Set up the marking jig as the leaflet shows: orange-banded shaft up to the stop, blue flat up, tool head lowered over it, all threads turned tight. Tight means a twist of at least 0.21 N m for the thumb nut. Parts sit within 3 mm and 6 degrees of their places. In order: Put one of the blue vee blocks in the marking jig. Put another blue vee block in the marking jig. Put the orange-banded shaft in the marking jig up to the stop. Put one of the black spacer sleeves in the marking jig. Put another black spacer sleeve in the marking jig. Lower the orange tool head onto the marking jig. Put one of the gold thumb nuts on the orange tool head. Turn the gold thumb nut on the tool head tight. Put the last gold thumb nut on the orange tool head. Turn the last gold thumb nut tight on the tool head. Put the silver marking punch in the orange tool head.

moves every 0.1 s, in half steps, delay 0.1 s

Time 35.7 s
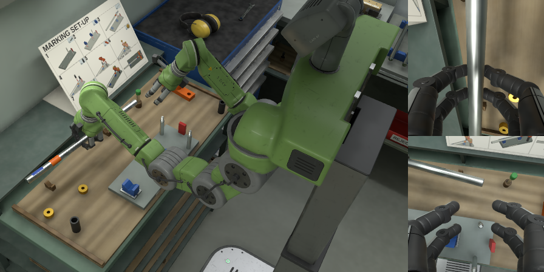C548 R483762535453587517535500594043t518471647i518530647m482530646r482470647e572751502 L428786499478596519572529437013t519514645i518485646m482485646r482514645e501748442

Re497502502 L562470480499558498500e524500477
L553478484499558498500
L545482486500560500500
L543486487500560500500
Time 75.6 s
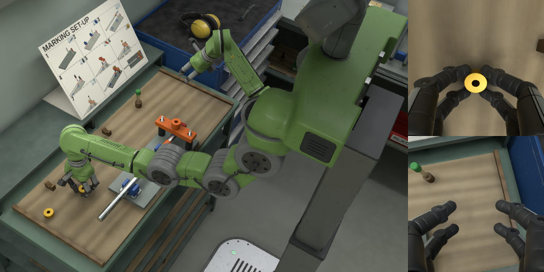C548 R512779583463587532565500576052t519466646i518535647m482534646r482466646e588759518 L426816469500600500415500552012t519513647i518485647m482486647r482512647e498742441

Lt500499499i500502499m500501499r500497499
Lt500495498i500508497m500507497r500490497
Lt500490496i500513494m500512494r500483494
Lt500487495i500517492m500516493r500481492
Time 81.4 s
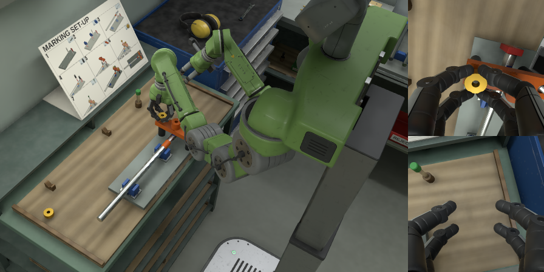C548 R512779583463587532565500576052t519466646i518535647m482534646r482466646e588758518 L489791536500600500595500468004t519509646i518489646m482490645r482508646e525748470

L502500499500586500500i502518492m502515493r502483492
L502502499500604500500t499489495i502518491m502515493r502483492
L502502499500608500500i502518492m502515493r502483492
L503502498500610500500i502518492m502515493r502483492
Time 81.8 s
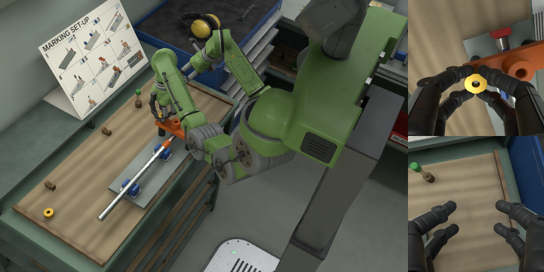C548 R512779583463587532565500576052t519466646i518535647m482534646r482466646e588758518 L488791536500600500565500424003t519509646i518490645m482491645r482508646e525747470

L503502498500610500500i502518492m502515493r502483492
L503502498500610500500i502518492m502515493r502483492
L503502498500608500500i502517492m502515493r502483492
L503502498500608500500i502518491m502515493r502483492
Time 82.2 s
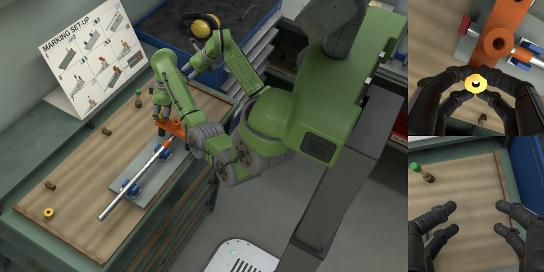C548 R512779583463587532565500576052t519466646i518535647m482534646r482466646e588758518 L488791536500600500478500402003t519509645i518490646m482491645r482508646e525745470

L503504498500608500500i502518491m502515493r502483492
L502504496500608500500i502517491m502515493r502483492
L502502496500610500500i502517492m502515493r502483492
L502502496500610500500i502517492m502515493r502483492
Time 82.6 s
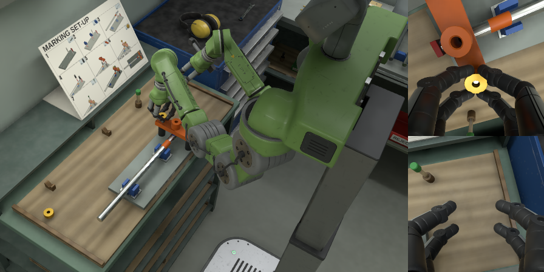C548 R512779583463587532565500576052t519466646i518535647m482534646r482466646e588758518 L488791536500600500414500449003t519509645i518490645m482491645r482508646e525743469

L502504496500608500500i502517492m502515493r502483492
L502504496500608500500i502517492m502515493r502483492
L502502496500610500500i502518492m502515493r502483492
L502502496500608500500i502517492m502515494r502483492
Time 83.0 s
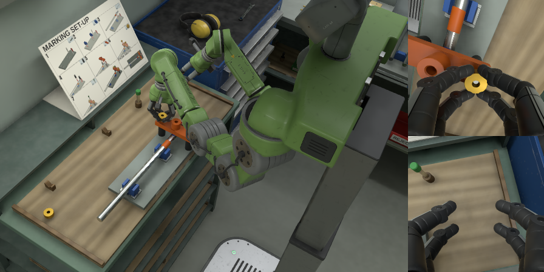C548 R512779583463587532565500576052t519466646i518535647m482534646r482466646e588758518 L488791536500600500404500529003t519509645i518490645m482491645r482508646e525740469

L502502496500608500500i502517492m502515494r502483492
L502502496501608502500i502518491m502515493r502483491
L502502496501608502500t498489495i502518492m502515493r502483492
L502502496500608500500i502518492m502515493r502483492
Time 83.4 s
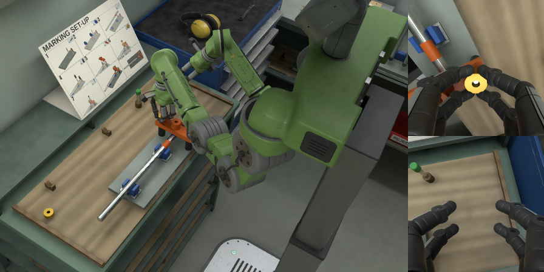C548 R512779583463587532565500576052t519466646i518535647m482534646r482466646e588758518 L489791536500600501456499590003t519509645i518490646m482491646r482508646e526738468

L501502497500608500500i502518492m502515493r502483492
L501502497500608500500i502518492m502515493r502483492
L501502497500608500500i502518491m502515493r502483492
L501502497501608502500i502518491m502515493r502483492
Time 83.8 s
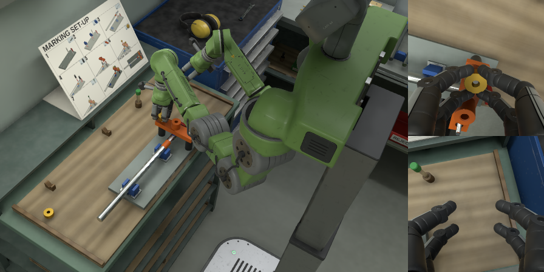C548 R512779583463587532565500576052t519466646i518535647m482534646r482466646e588758518 L489791536500600500536500593003t519509645i518490646m482491646r482508646e526735468

L501502497501608502500i502518491m502515493r502483492
L501502497500608500500i502518491m502515493r502483492
L501500497500608500500i502518491m502515493r502483492
L501500497500608500500i502518491m502515493r502483492
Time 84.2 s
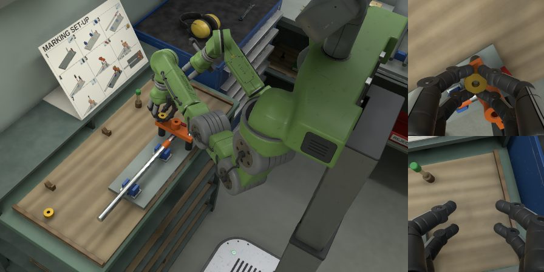C548 R512779583463587532565500576052t519466646i518535647m482534646r482466646e588758518 L489791536500600500589500546003t519509645i518490646m482491646r482508646e526731468

L501502497500600500500i502518491m502515493r502483492
L502502499500562500500i502518492m502515493r502483492
Li502518492m502515493r502483492
Li502518492m502515493r502483492
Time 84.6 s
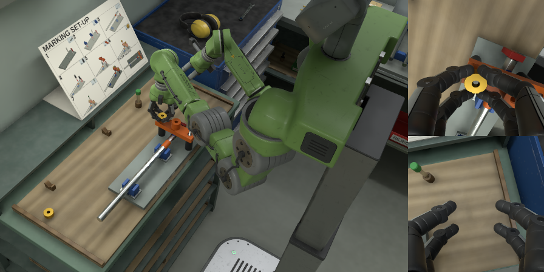C548 R512779583463587532565500576052t519466646i518535647m482534646r482466646e588758518 L489791536500600500598500480003t519509645i518490646m482491646r482508646e526728468

L502502499502500499500i502518491m502515493r502484492
Li502518491m502515493r502484492
Li502518491m502515493r502483492
L502498499500500500500i502518491m502515492r502484492
Li502518491m502515492r502484492
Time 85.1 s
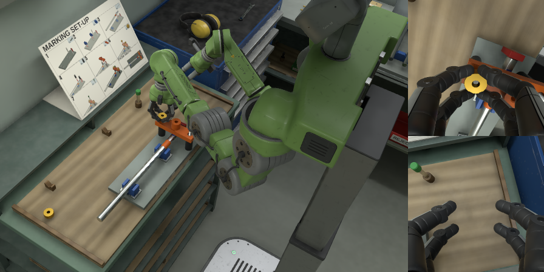C548 R512779583463587532565500576052t519466646i518535647m482534646r482466646e588758518 L489791536500600500598500479003t519509645i518490646m482491646r482508646e526728468

Li502518491m502515492r502484492
Li502518492m503515493r503484492
L501498497i502518491m503515493r503484492
L501498497500500500500i503518491m503515493r503484492
Li503518491m503515493r503484492
Li503518491m503515493r503484492
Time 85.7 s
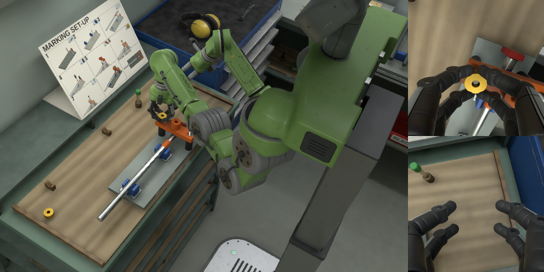C548 R512779583463587532565500576052t519466646i518535647m482534646r482466646e588758518 L489791536501600500598499479003t519509646i518490646m482491645r482508646e526728468

Li502517492m502514493r502484493
Lt499495498i501508497m501507497r501492497
L502500499501496502500t500501500i500500501m500500501r500500501
Li500499500m500499500r500501500
L502498499500496500500t500501500i500499500m500499500r500501500
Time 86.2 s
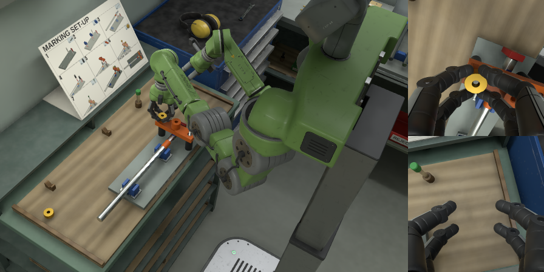C548 R512779583463587532565500576052t519466646i518535647m482534646r482466646e588758518 L489791536500600500598500480006t519510646i518488646m482489646r482509647e526728468

L502498499500470500500t500502500i500498499m500498499r500502499
L502494499500426500500t500503499i500497499m500497499r500503499
L501494497500398500500t499507500i500494500m500493500r500509500
L501494497502392499500t499507500i500493500m500493500r500510500
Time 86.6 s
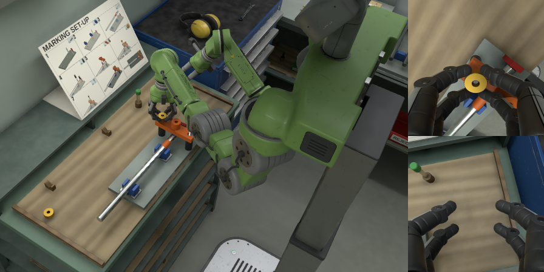C548 R512779583463587532565500576052t519466646i518535647m482534646r482466646e588758518 L489791536500600500598500517011t519513646i518486646m482486646r482512646e526729468

L502496496500392500500t499504501m500494501r500509501
L502498496500392500500i500499501m500498501r500503501
L501498497500392500500m500500501r500499501
L501500497500392500500r500498500
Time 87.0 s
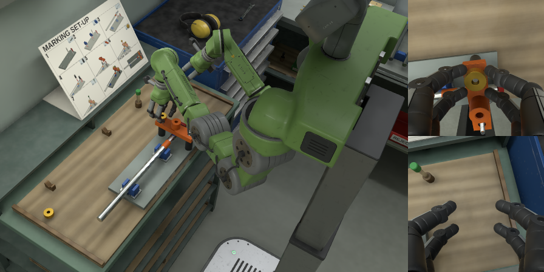C548 R512779583463587532565500576052t519466646i518535647m482534646r482466646e588758518 L489790536500600500554500584022t518518646i518480646m482480646r482521647e526733468

L501498497500392500500i500501500
L501498497500392500500
L501498497500392500500
L501500497500392500500
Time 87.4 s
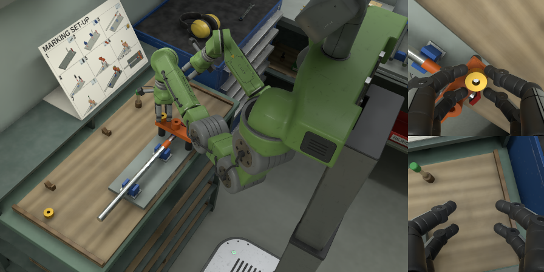C548 R512779583463587532565500576052t519466646i518535647m482534646r482466646e588758518 L489790536500600500475500597021t518518646i518481647m482481647r482519647e526737468

L501498497500392500500
L501500497500392500500
L501498497500392500500
L502498496502390499500
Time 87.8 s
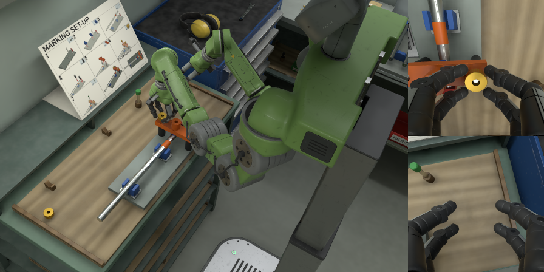C548 R512779583463587532565500576052t519466646i518535647m482534646r482466646e588758518 L489790536500600500412500547021t518518646i518481647m482481647r482519647e526740469

L501498497502390499500
L501500497499392498500
L501500497499392498500
L501498497500392500500
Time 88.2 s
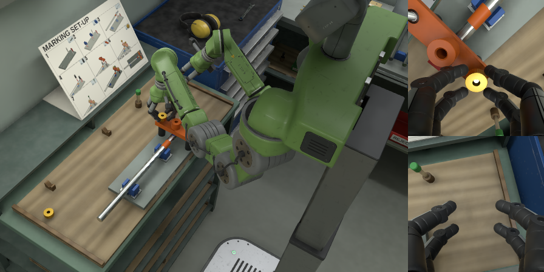C548 R512779583463587532565500576052t519466646i518535647m482534646r482466646e588758518 L489790536500600500403500476020t518518646i518482647m482481647r482519647e525743469

L501498497500392500500
L502498496500392500500
L501498497500392500500
L501498497500392500500
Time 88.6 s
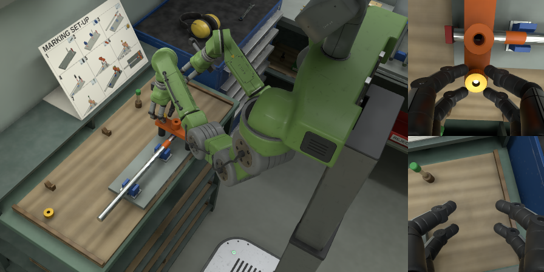C548 R512779583463587532565500576052t519466646i518535647m482534646r482466646e588758518 L489790536500600500452500412020t518518646i518482647m482481647r482519647e525746470

L501498497500392500500
L501498497502392499500
L501500497502392499500
L501498497500392500500
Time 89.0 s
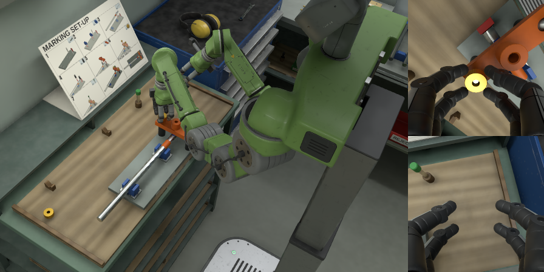C548 R512779583463587532565500576052t519466646i518535647m482534646r482466646e588758518 L489790536500600500541500409020t518518646i518482647m482481647r482519647e525748470

L501500497500392500500
L501502497500392500500
L502502496500420500500
L502500496500466500500
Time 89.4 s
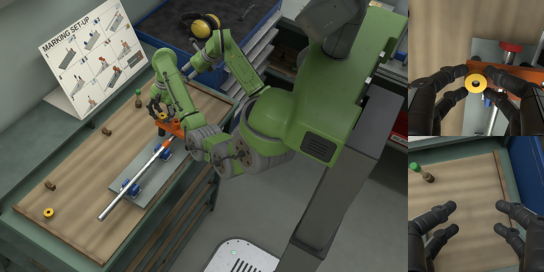C548 R512779583463587532565500576052t519466646i518535647m482534646r482466646e588758518 L489791536500600500591500459020t518518646i518482647m482481647r482519647e524749471

L501498497502492499500
hold
Li500501500m500501500r500500501
L501500495500502500500t500496500i500505500m500505500r500495500
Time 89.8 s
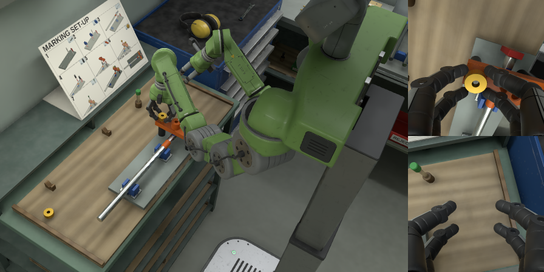C548 R512779583463587532565500576052t519466646i518535647m482534646r482466646e588758518 L489791536501600501597500474020t518518646i518482647m482481647r482518646e524749471

L500500496500504500500
L500500496500504500500t500495500i500505500m500505500r500494500
L501498497500506500500t500495500i500505500m500506500r500495500
L501498497501532502500i500501500m500505500r500495500
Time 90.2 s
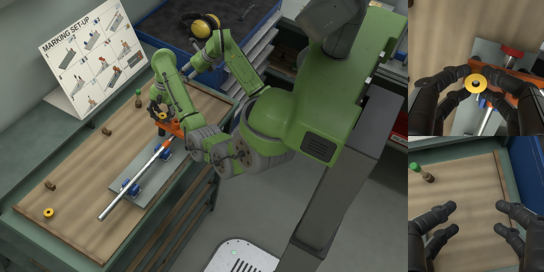C548 R512779583463587532565500576052t519466646i518535647m482534646r482466646e588758518 L489791536501600500596499471012t518514647i518486647m482486647r482513647e524749471

L501498497501574502500t500499500i500502499m500501499r500498499
L501500497500600500500t500495497i500510495m500508496r500490495
L501500497500606500500t500490495i500518492m500515493r500483492
L501498497500606500500t500486493i500522489m500520490r500478489
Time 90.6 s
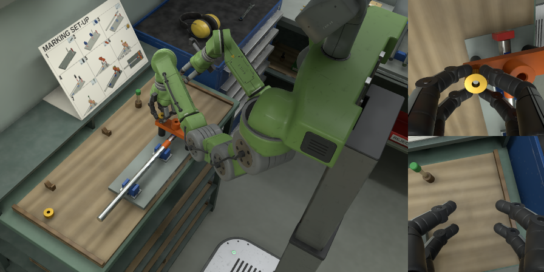C548 R512779583463587532565500576052t519466646i518535647m482534646r482466646e588758518 L488791536500600500565500424007t519511646i518488646m482489646r482511646e524749470

L501496497501608502500i500520491r500480491
L502496496501608502500i500520491m500519491r500481491
L502496496500608500500m500518491
L502496496500606500500t499489495
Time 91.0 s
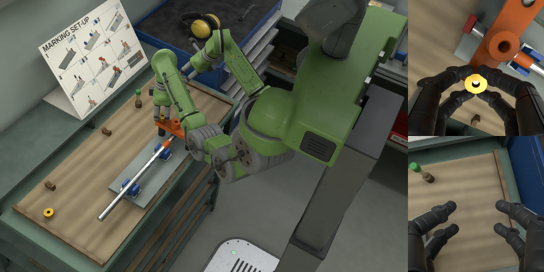C548 R512779584463587532565500576052t519466646i518535647m482534646r482466646e588758518 L488792536500600500489500401003t519509645i518490646m482491645r482509646e525748470

L502496496500606500500
L502496496500608500500
L501496495501608502500
L501496495501608502500
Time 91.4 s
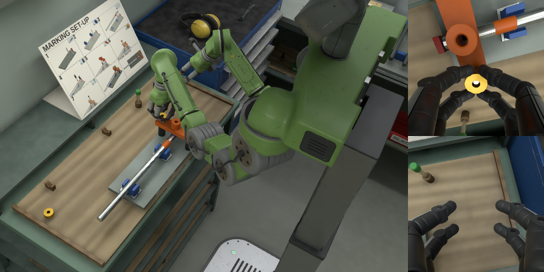C548 R512779584463587532565500576052t519466646i518535647m482534646r482466646e588758518 L488792536500600500420500440003t519509645i518490646m482492645r482509646e525746470

L501496495500608500500
L500496496500608500500
L500496496501608502500
L500496496501606502500
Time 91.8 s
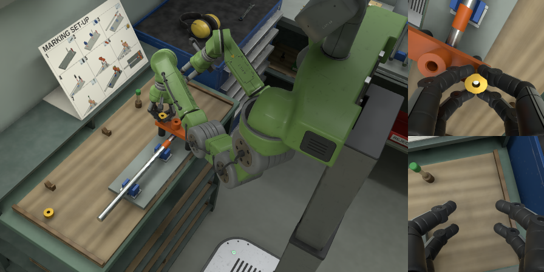C548 R512779584463587532565500576052t519466646i518535647m482534646r482466646e588758518 L489792536500600500402500518003t519509645i518490646m482492645r482509646e525744469

L500496496500608500500
R501498497500502500500 L500496496500606500500
L500496496501608502500
L500496496503608501500
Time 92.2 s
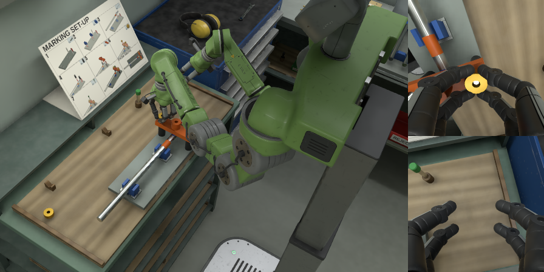C548 R512779584463587532565500576052t519466646i518535647m482534646r482466646e588758518 L489792536500600500445500584003t519509645i518490646m482492645r482509646e525741469

L500496496502606499500
L500496496500606500500
L501496497501608502500
L501496497501608502500
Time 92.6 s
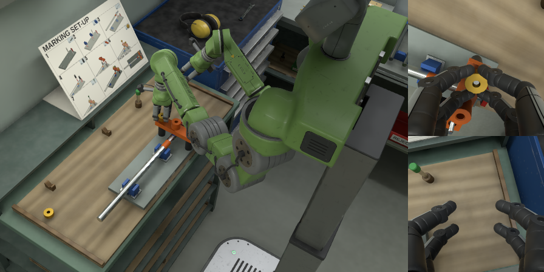C548 R512779584463587532565500576052t519466646i518535647m482534646r482466646e588758518 L489792536500600500524500597003t519509645i518490646m482492645r482509646e526738468

L501496497500606500500
L501496497500606500500
L501496497502608499500
L501496497502608499500
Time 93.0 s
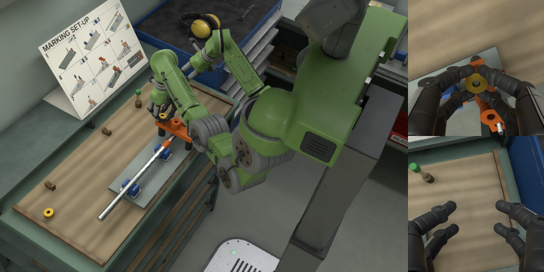C548 R512779583463587532565500576052t519466646i518535647m482534646r482466646e588758518 L488792536500600500587500549003t519509645i518490646m482492645r482509646e526735468

L501496497500606500500
L501496497501578502500
Re498502501 L501496497500536500500e500474500
L501496497500508500500
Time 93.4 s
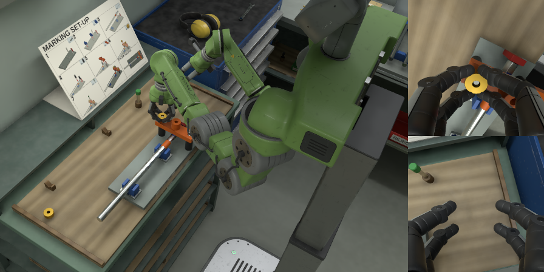C548 R512779583463587532565500576052t519466646i518535647m482534646r482466646e588758518 L488792536500600500599500486003t519509645i518490646m482492645r482509646e526732468

hold
Lr500481490
Lt499491496i500516492m500515493r500484492
L502496496500498500500t499499499i500506497m500504498r500495497
L502494496t499507501i500495500m500493501r500506500
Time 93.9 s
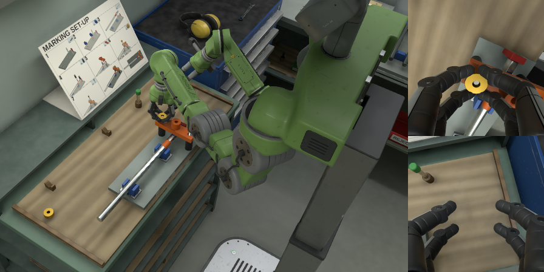C548 R512779583463587532565500576052t519466646i518535647m482534646r482466646e588759518 L488792536500600500599500485003t519510645i518490646m482492645r482509646e526730468

L501492497500498500500t499509501i500492501m500490501r500509501
L502492496500468500500t499509501i500491501m500490501r500510501
L502492496500420500500i500493501m500492501r500508501
L502496496500392500500t500501500i500497500m500497500
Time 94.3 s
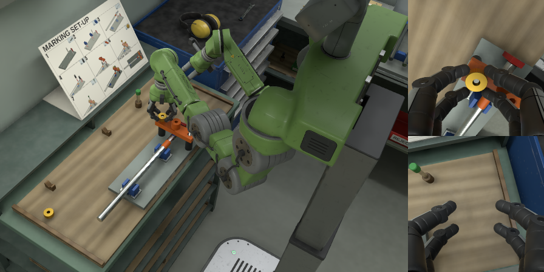C548 R512779583463587532565500576052t519466646i518535647m482534646r482466646e588758518 L488790536500600500600500504021t518519647i518482647m482482647r482517646e526730468

L501496497500386500500m500500499r500501500
L501498497500384500500i500501500m500501500r500499500
L498498497500384500500t500499500r500498500
L501498497500384500500
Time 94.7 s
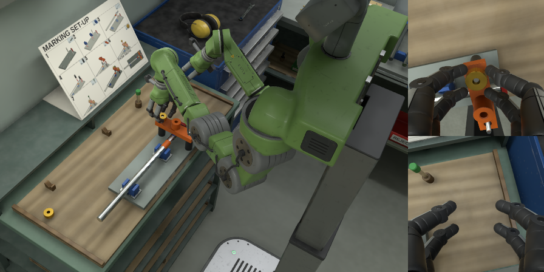C548 R512779584463587532565500576052t519466646i518535647m482534646r482466646e588759518 L488790536500600500561500579022t518519646i518481647m482481646r482520647e526734468

L502498496500384500500
L502498496500384500500
L501500497500386500500
L501500497500386500500
